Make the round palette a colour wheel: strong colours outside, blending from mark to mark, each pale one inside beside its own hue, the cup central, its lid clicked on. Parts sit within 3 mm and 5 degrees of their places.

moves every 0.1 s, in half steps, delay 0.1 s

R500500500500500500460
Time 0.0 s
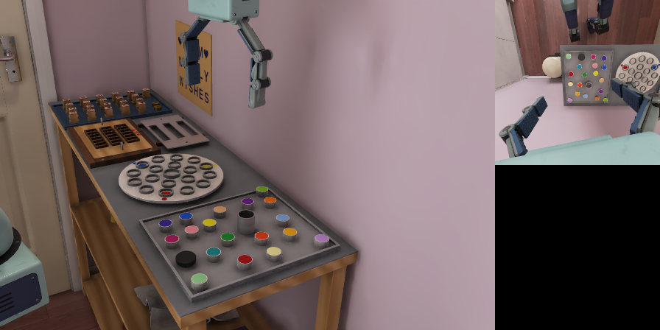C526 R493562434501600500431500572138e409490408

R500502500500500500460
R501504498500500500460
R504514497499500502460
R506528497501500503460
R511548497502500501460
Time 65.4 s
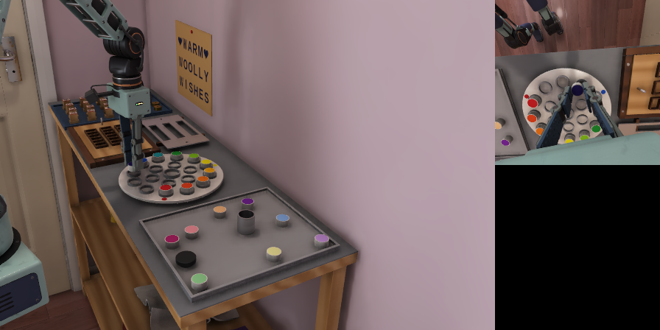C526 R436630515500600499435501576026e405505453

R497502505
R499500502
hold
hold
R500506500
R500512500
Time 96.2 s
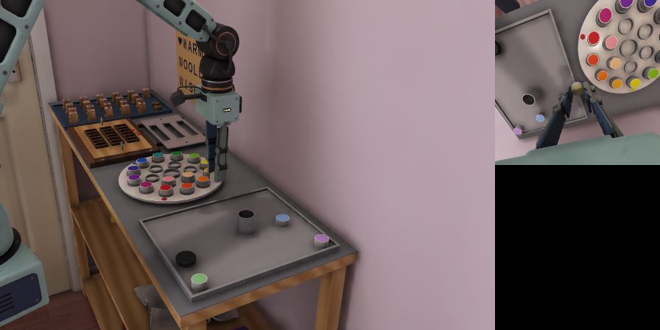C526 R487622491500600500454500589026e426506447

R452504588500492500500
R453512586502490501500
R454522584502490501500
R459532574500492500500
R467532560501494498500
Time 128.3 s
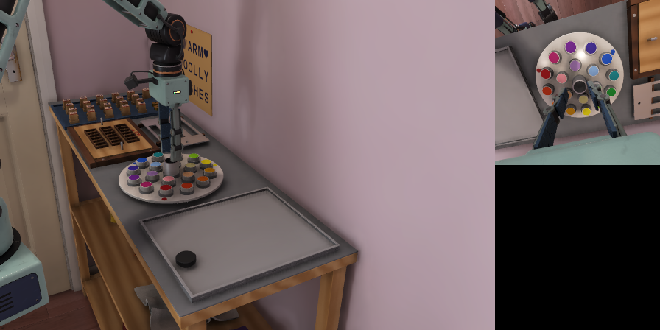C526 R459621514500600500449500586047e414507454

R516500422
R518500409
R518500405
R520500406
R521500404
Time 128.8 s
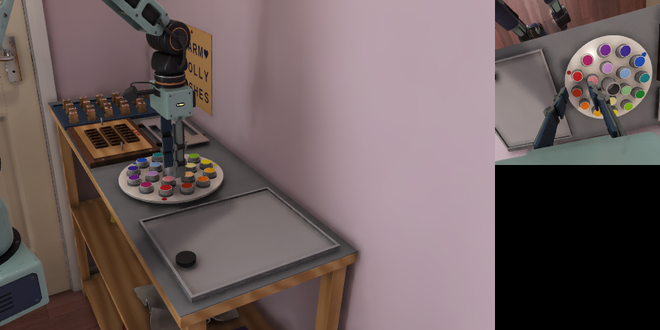C526 R464621491500600501449500586047e414500442

R520500401
R519500403
R520500406
R518500405
R519498403
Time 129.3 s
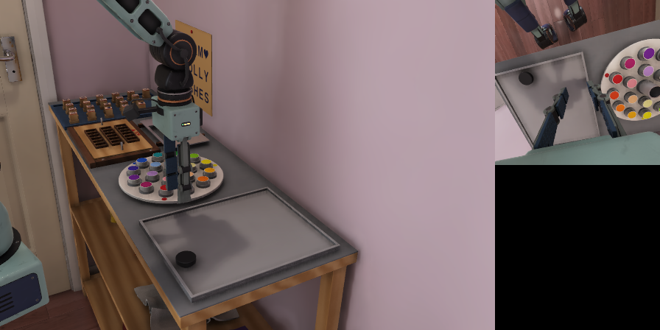C526 R470621465500600500448500586047e414494428

R519500403
R520504406
R520508410
R517518420
R512530436
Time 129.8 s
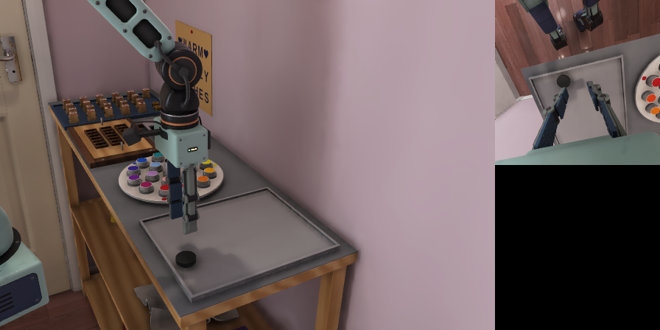C526 R475623439500600500448500586047e414492418

R509536459
R504536480
R501526494
R500514500
R500504500
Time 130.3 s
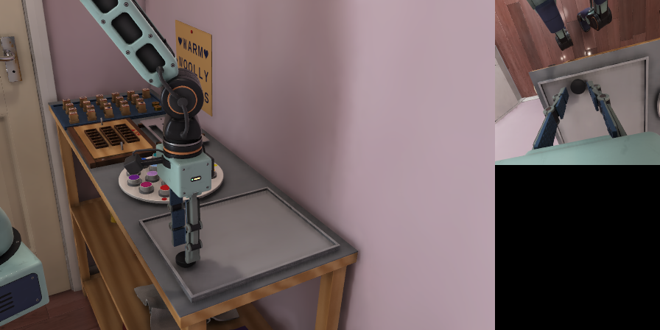C526 R476631431500600500448500586047e420494420

hold
hold
R501512503
R501524503
R501524503
R500514500500500500479
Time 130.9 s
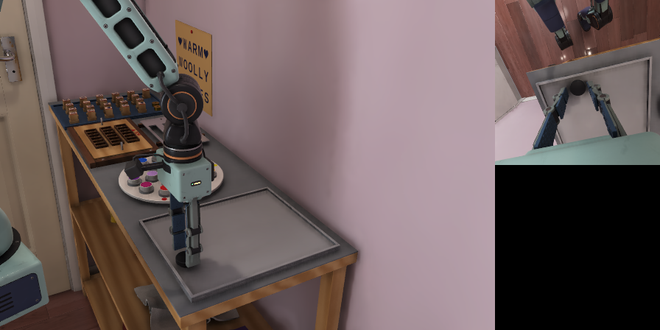C526 R476634431500600499449500586047e423495422

R500506500500496500500
R500502500503494499500
hold
R500498500500500500500
R499492502
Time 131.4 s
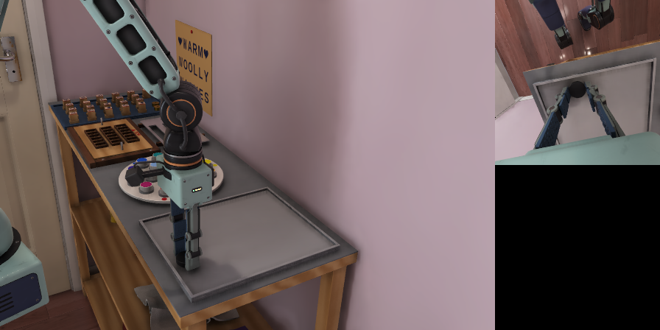C526 R477636431500600501446500584036e424495423

R498482504
R496460511
R494442527
R490436552
R486444575
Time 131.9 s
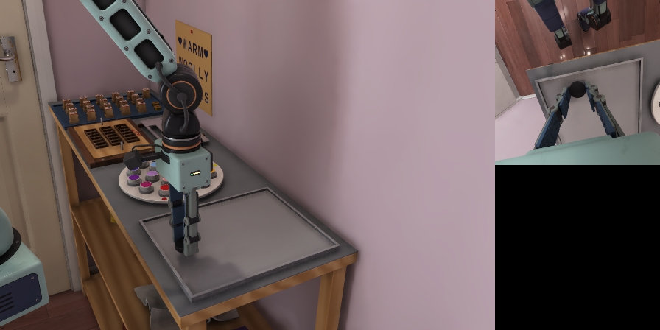C526 R476627434500600500446500584036e418493419

R482466586
R481486592
R481496597
R480500599
R478500598e499514547
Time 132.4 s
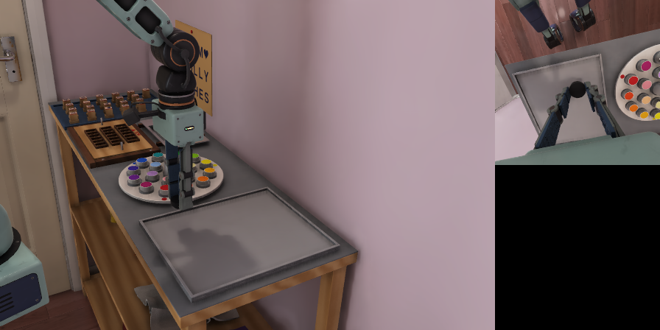C526 R471619458500600500447500585036e413493423

R481500597
R480500599
R481500597
R481500597
R478502598
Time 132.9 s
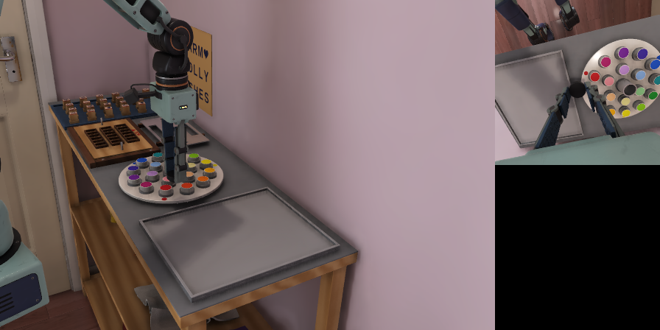C526 R466619485500600500447500585036e414497436

R479506596
R481508592
R486510579
R488512567
R490510543
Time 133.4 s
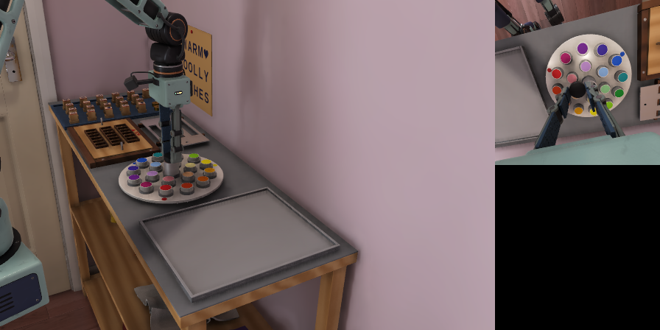C526 R460620510500600500447500585036e414505451

R496506520
R500502504500500500500
hold
hold
R500504500
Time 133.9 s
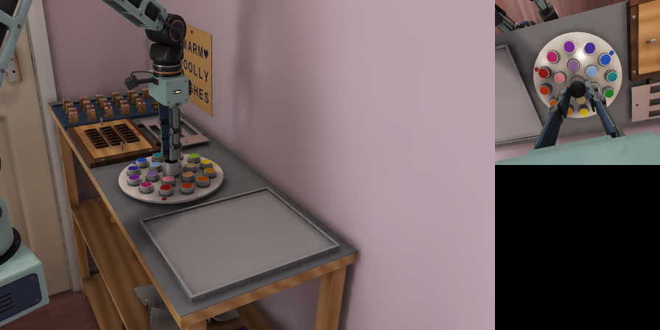C526 R459622516500600500446500584036e415508455

R500510500
R500514500
R500516500
R500518500
R500520500
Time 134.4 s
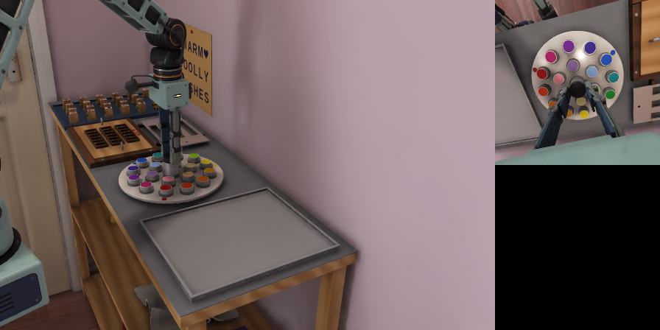C526 R459625516500600500446500584036e415509456

R500528500
R500534500
R500536500
R500538500
R500540500
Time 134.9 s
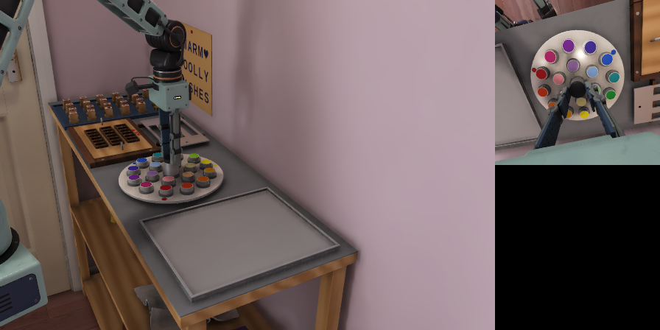C526 R459625516500600500447500585036e415509456

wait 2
R500528500
R500516500
R500506500
R500496500
R500490500
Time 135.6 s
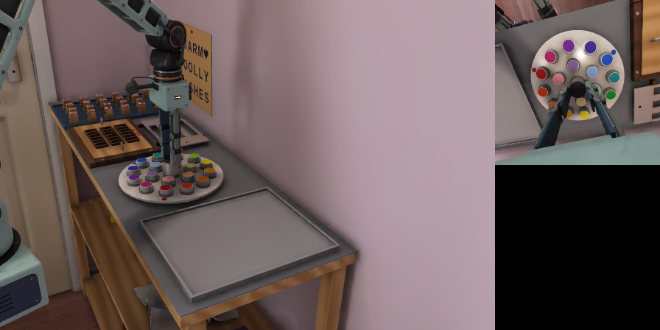C526 R459625516500600500447500585036e415509456

R500486500
hold
hold
hold
R500506500
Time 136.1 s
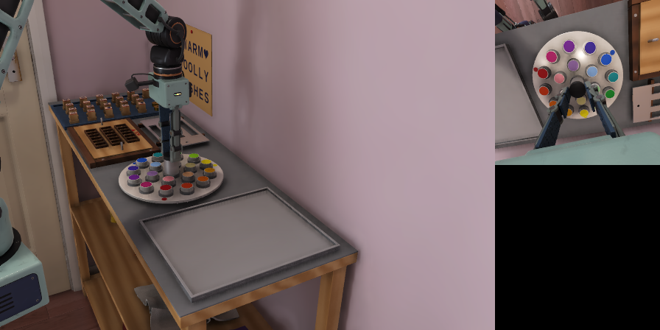C526 R459623516500600500446500584036e415508455

R500510500
R500510500
R500506500500500500510
hold
hold
